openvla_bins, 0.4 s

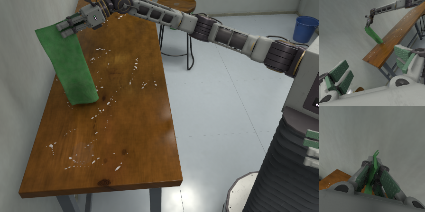R -343 -276 1001, -87 48 -10, -38 -53 76, 5. L 409 112 782, -90 -24 36, 42 -29 86, 112. Camera 854, 0 -74 -68

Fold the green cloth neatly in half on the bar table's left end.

177 100 140 138 142 141 15 128 128 128 128 128 128 255
